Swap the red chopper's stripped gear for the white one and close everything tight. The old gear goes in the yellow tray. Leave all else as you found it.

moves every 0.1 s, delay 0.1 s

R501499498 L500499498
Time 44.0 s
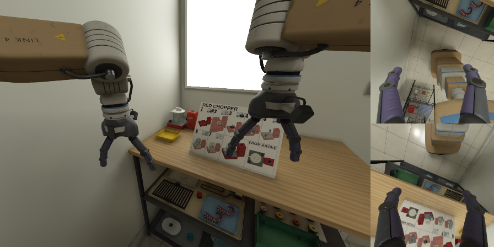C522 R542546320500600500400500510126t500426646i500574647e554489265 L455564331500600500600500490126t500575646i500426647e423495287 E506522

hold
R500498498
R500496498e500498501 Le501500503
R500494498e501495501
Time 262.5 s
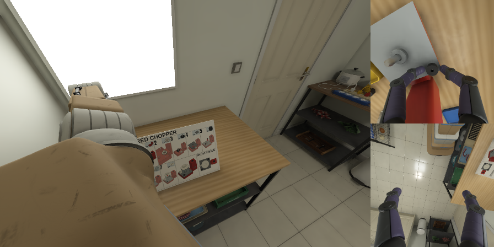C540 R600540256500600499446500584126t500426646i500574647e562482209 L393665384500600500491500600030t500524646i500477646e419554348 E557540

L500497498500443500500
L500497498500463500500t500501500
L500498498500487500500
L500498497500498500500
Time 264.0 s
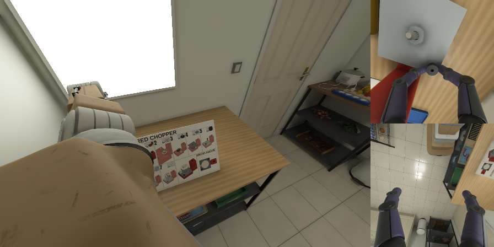C540 R600540256500600499446500584126t500426646i500574647e562482209 L393665383500600500432500573021t500519646i500481646e419554348 E557540

L500497498500522500500t500487495i500519493
L500497498500543500500
L500497498501553500500i500518493
L500497498501555500500
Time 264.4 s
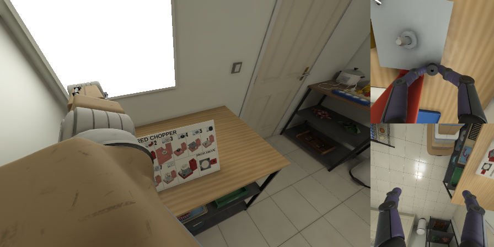C540 R600540256500600499446500584126t500426646i500574647e563482208 L393665383500600500458500591019t500518646i500482646e419554348 E557540

L500498498500555500500
L500498498500555500500
L500497498500556500500
L500497498500555500500
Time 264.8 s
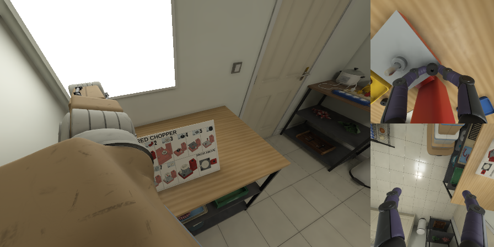C540 R600540255500600499446500584126t500426646i500574647e563482208 L393665383500600500537500593019t500518646i500482646e420554349 E557540

L500498498501555500500
L500498497501553500500
L500497497500533500500
L500498498500513500500
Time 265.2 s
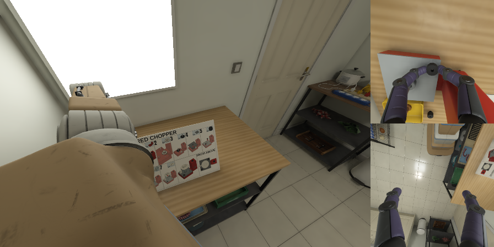C540 R600540255500600499446500584126t500426646i500574647e563482208 L393665383500600500592500540019t500518646i500482646e420554349 E557540

L500498498
hold
Lt500490497i500514495
Lt500497499i500505499
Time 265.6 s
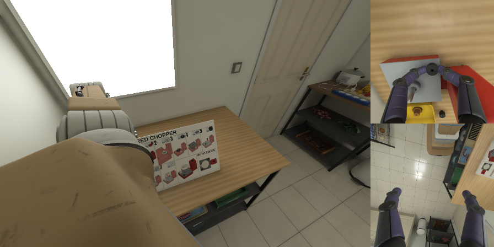C540 R600540255500600500446500584126t500426646i500574647e563482208 L393665383500600500596500529019t500518646i500482646e420554349 E557540

L500497497500497500500t500501500i500499500
L500498497500486500500t500503500i500497500
L500498498500472499500t500504500i500496500
L500498498500457499500
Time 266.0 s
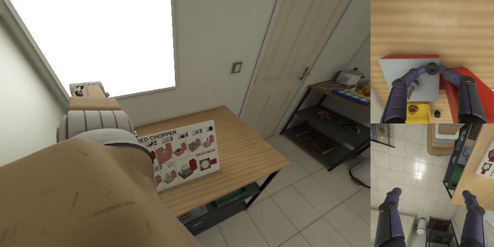C540 R600540255500600500446500584126t500426646i500574647e562482208 L393665383500600500591500542024t500521646i500480646e420553349 E557540

L499498498500446500500
L499498499500441500500t500501500i500498500
L500498499500438500500t500501500
L500498498500439500500
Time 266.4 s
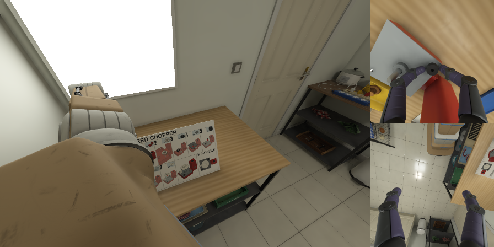C540 R600540256500600499446500584126t500426646i500574647e562482209 L393665384500600500534500594030t500524646i500477647e420554349 E557540

L500498497500439500500
L500497498500439500500
L500497498500444500500
L500497498500464500500
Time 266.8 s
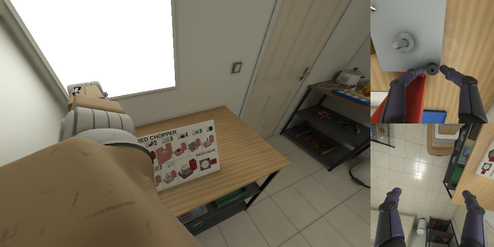C540 R600540256500600499446500584126t500426646i500574647e562482209 L393665383500600500449500586031t500524646i500476647e419554348 E557540

L499498498500487500500
L500498498
L500498498500500500500
hold
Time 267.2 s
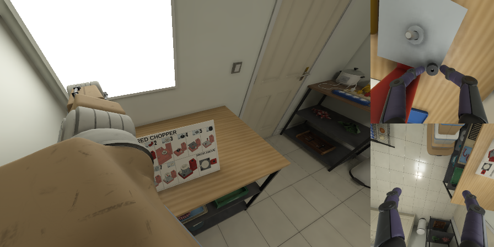C540 R600540256500600499446500584126t500426646i500574647e562482209 L393665383500600500432500573031t500524646i500476647e419554348 E557540

hold
Lt500495500i500505500
hold
Lt500495500i500505500
Lt500495500i500505500
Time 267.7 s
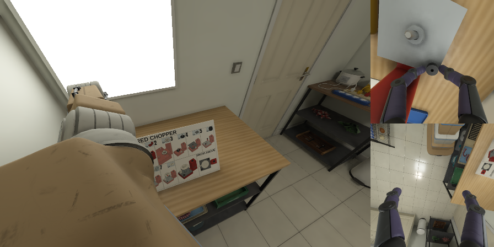C540 R600540256500600499446500584126t500426646i500574647e562482209 L393665383500600500432500573024t500521646i500479647e419554348 E557540

Lt500497499i500504499
Lt500492497i500511496
Lt500488495i500518493
Lt500487495i500519492
L500497498500504500500t500486495i500520492
